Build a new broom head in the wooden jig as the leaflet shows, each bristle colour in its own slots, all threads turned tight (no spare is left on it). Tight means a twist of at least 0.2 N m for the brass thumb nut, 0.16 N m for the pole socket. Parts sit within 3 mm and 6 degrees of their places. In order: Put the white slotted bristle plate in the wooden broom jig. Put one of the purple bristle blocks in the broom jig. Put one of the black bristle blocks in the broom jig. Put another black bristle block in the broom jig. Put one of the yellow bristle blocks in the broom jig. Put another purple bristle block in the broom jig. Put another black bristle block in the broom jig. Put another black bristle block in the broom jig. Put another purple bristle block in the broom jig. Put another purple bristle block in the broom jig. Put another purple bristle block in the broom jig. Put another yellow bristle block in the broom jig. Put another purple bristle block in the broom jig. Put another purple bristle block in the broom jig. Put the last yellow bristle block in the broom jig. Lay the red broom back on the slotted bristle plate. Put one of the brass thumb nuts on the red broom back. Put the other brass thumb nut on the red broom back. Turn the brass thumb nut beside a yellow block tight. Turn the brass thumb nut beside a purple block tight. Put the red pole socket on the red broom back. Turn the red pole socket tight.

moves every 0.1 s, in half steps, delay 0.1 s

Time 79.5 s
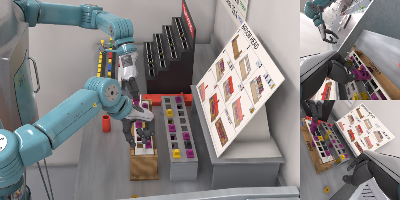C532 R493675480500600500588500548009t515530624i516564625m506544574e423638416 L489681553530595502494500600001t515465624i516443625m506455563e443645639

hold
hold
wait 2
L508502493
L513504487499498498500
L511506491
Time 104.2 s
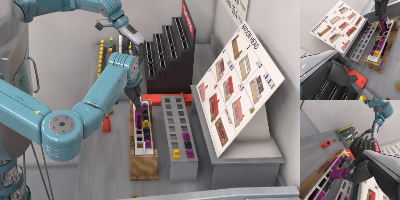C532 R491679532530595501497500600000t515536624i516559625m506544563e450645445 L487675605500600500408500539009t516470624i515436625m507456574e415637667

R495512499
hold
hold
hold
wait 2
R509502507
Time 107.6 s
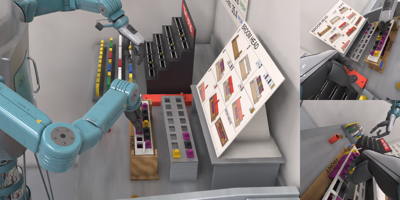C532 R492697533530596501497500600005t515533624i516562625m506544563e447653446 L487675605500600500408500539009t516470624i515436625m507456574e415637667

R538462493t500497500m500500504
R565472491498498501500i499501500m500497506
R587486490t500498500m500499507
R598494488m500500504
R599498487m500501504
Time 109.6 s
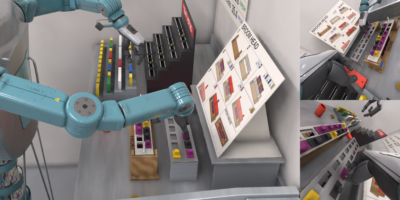C532 R531698528529596502495500600001t515535624i516558625m506543573e458648471 L487675605500600500408500539009t516470624i515436625m507456574e415637667

R502416499m500500497e510456485 L500500500
R497400499m500500497
R473410498i501492497m500500497
R445434493
R421466489m500500497
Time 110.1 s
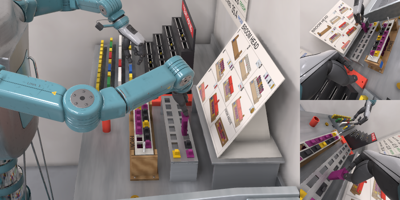C532 R527678527530596502495500600000t515536624i516558625m506544569e459640466 L487675605500600500408500539009t516470624i515436625m507456574e415637667

R408486487
R404498488501502502500e467508422
R402500489m500500497
R405506489
R412514490
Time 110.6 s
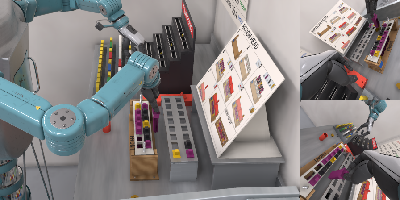C532 R501675524530595501496500600000t515536624i516558625m507544565e450642442 L487675605500600500408500539009t516470624i515436625m507456574e415637667

R435528492m500501498
R460538496
R483528499
hold
hold
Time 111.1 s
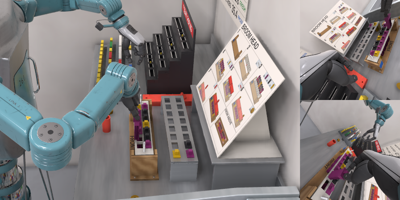C532 R491681523529596502496499600001t515536624i516558625m507545563e445645437 L487675605500600500408500539009t516470624i515436625m507456574e415637667

R500500500
hold
R500500500500502500500
hold
hold
R507502503503500501500
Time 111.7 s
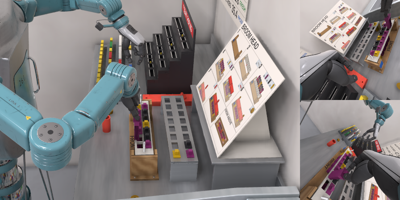C532 R491681523529596501497499600001t515536624i516558625m507545563e445645437 L487675605500600500408500539009t516470624i515436625m507456574e415637667

R516504507506502499500
R513506506
R504506502
R500510500
R499514498
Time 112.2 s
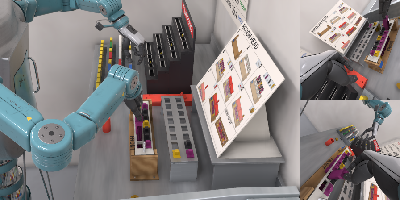C532 R493682524530595504498497600001t515536624i516558625m507545563e445647438 L487675605500600500408500539009t516470624i515436625m507456574e415637667

R500512500
hold
hold
hold
R500528500
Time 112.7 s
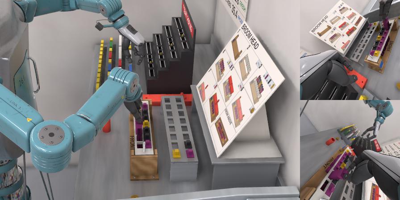C532 R493684524530595504498497600001t515536624i516558625m507545563e445647438 L487675605500600500408500539009t516470624i515436625m507456574e415637667

R500556500
R499566498
R500556500
R500532500
hold
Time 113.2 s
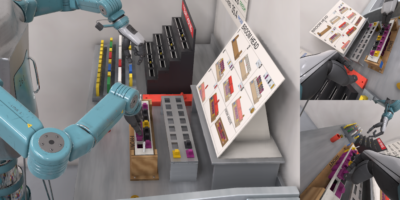C532 R493697524530595504498497600001t515536624i516558625m507545563e443653438 L487675605500600500408500539009t516470624i515436625m507456574e415637667

R500500500
hold
R500502500
R500508500
R500514500t500505498i501494498
R500512500t500502500i500498500
R500508500t500499500i500501500
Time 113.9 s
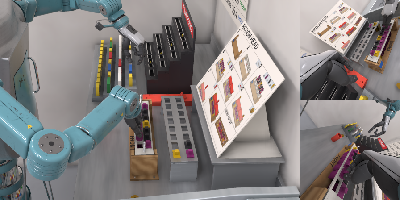C532 R493699524530595504498497600001t515535624i516558625m507545563e442654439 L487675605500600500408500539009t516470624i515436625m507456574e415637667

R500502500t500499500i500501500
R500496500t500498500i500502500e503492498
R500484500t500498500i499502500e505486497
R502474499t500497500i499503500
R513464490m500499503
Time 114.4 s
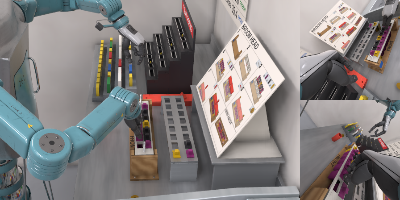C532 R493698524530595504498497600005t515533624i516561626m507545563e443652438 L487675605500600500408500539009t516470624i515436625m507456574e415637667

R526462482i500502500m500500504
R548474467498498501500t500499500m500497506
R565488456i500501500m500499507
R575496450497498499500m500500504
R576500448497498499500m500501504
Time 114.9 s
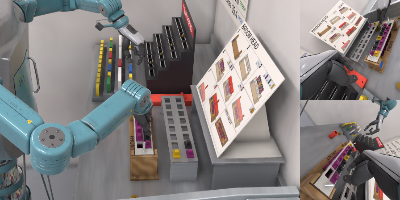C532 R502691517529596503497497600007t515531624i515563626m507542569e445649439 L487675605500600500408500539009t516470624i515436625m507456574e415637667

R574504449497498499500
R569512452497498499500
R549526466m499500502
R530538480497500499500
R514536492
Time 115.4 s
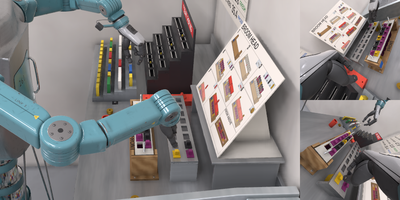C532 R520694505529596503495499600008t515531624i515564626m507543573e449649445 L487675605500600500408500539009t516470624i515436625m507456574e415637667

R503528498t500502500i500497500
R500516500t500504500i500494500
R500508500
R500502500t501504500i501494500
Rt500504500i501494500
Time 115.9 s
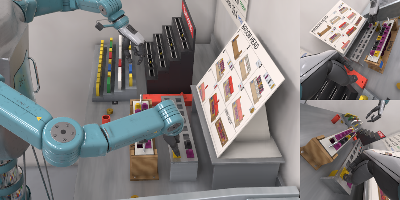C532 R522700504529596501495500600003t515533624i516559626m506543574e449651447 L487675605500600500408500539009t516470624i515436625m507456574e415637667

Rt501502499i501496498
Rt501506498i501493497m501500498
R500496500t501507497i501493496m501500497
R500474500t501509498i501493498
R500444500t501508498m500500497e507470491
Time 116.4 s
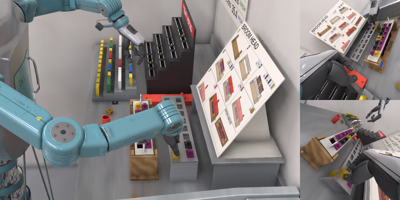C532 R521700504529596501495500600001t515534624i516557625m506543573e449651447 L487675605500600500408500539009t516470624i515436625m507456574e415637667

R500416500m500500497e507456489
R495400503m500500497
R472416515
R446446530i501492497m500500497
R424474536500502500500
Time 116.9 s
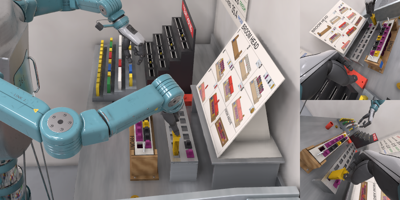C532 R518679506530595501495500600001t515535624i516557626m507543568e449641442 L487675605500600500408500539009t516470624i515436625m507456574e415637667

R413490538
R407500528m500500497
R413504517501500502500e472496461
R431518509e474502469
R455528503m500501498
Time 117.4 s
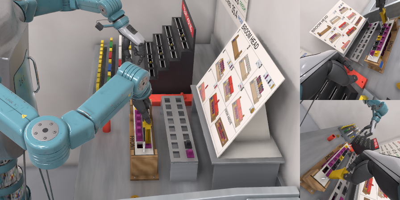C532 R497677513530595501497500600001t515535624i516557625m507544565e443642434 L487675605500600500408500539009t516470624i515436625m507456574e415637667

R478522502
hold
hold
R500500500
hold
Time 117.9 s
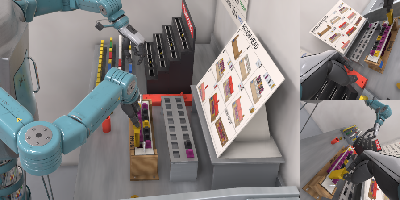C532 R491681514529596501496500600001t515535624i516557625m507545563e440643431 L487675605500600500408500539009t516470624i515436625m507456574e415637667

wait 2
R509502504500502500500
R517504509
R512506509
R505506504
R500510500
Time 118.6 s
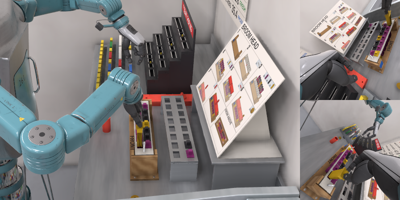C532 R493682515529596501497500600001t515535624i516557625m507545563e442644433 L487675605500600500408500539009t516470624i515436625m507456574e415637667

R499514498
R500512500
hold
hold
hold
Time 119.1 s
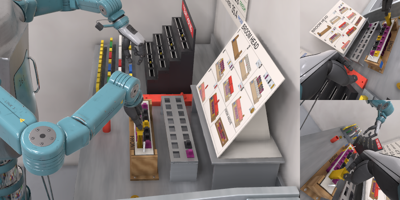C532 R493684515529596501497500600001t515535624i516557625m507545563e442645433 L487675605500600500408500539009t516470624i515436625m507456574e415637667

R500528500
R500556500
R499566498
R499556498
R500532500
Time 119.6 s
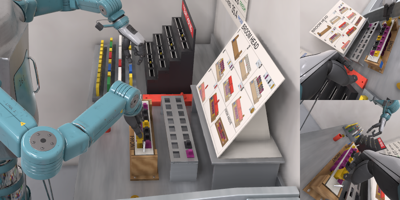C532 R493695515529596501497500600001t515535624i516557625m507545563e440650433 L487675605500600500408500539009t516470624i515436625m507456574e415637667

hold
R500504500
hold
R500502500 L503502501t500502500i500498500
R500508500 L516506504500496500500
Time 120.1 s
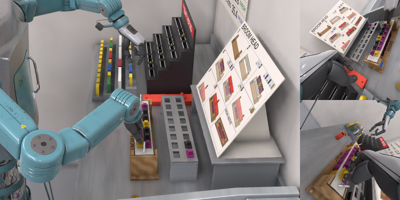C532 R493697515529596501497500600001t515535624i516557625m507545563e440651433 L487675605500600500408500539009t516470624i515436625m507456574e415637667

R500514500t500506498i501494498 L535512507500492500500
R500512500t500502500i500498500 L558522512500486500500
Rt500499500i500501500 L576528518500482500500
Rt500499500i500501500 L584532520500480500500e546512468
R502496499t500498500i500502500 L587532520502480499500e549512461
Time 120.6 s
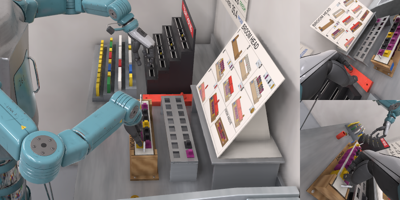C532 R493700515529596501497500600003t515534624i516558626m507545563e440652434 L501680608500600500404500529012t515472624i515435625m507456574e424640661

R502486499t500498500i499502500 L588532519502480499500e547512458
R500474500500502500500i500501500 L588532519501480497500
R499468498501510502500t500493500i499507500m500499503 L587534520501480497500
R500464496503520505500t501488500i500513500m500500504 L584540520501480497500
R501460490504530507500i500513500m500498506 L572554515502480499500
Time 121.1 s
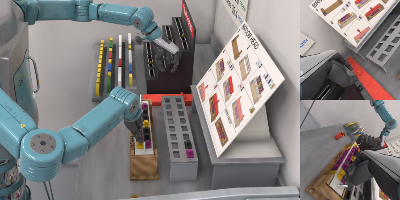C532 R493695515529596500500500600007t515531624i516561626m507544563e440650433 L522688613499600500401499513012t515472624i515435625m507456574e434643651

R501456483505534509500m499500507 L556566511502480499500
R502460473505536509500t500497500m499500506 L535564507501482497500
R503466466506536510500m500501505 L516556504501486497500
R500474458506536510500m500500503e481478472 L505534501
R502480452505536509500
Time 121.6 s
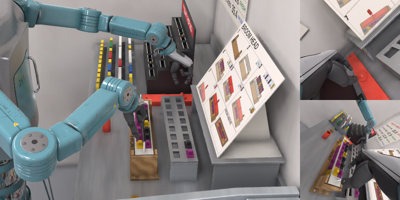C532 R493685509521598497531496595024t515520624i516574626m506544572e437646429 L534703615500600500400500497012t515472624i515435625m507456574e442649639

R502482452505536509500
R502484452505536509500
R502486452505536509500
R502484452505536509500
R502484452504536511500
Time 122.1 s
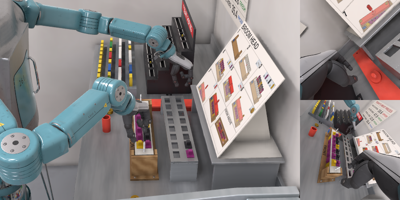C532 R493680496512599497560496580024t515519624i516574626m506543574e431641421 L534705615500600501400500496012t515472624i515435625m507456574e441650639

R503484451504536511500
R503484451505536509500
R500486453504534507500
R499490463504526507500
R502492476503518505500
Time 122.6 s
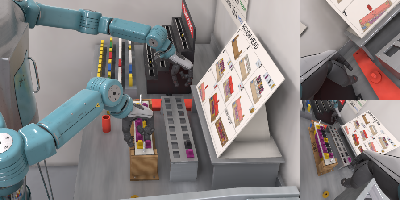C532 R493676483502600499585499553024t515519624i516574626m506543574e424638416 L534705615500600501400500496012t515472624i515435625m507456574e441650639

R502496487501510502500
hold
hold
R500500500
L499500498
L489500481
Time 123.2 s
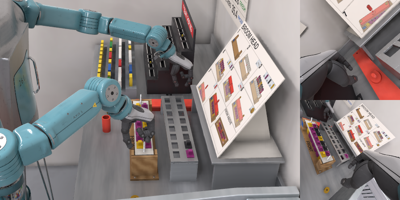C532 R493675480500600500588499548024t515519624i516574626m506543574e423637416 L534705615500600501400500496012t515472624i515435625m507456574e441650639

L476500463498502501500e495498510
L468500451
L469500453500502500500
L480502467
L493500488500502500500
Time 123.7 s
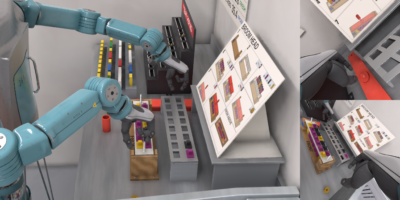C532 R493675480501600500588499548024t515519624i516574626m506543574e423637416 L528705606500600500400500497012t515472624i515435625m507456574e440650641

hold
hold
hold
hold
hold
L500530500
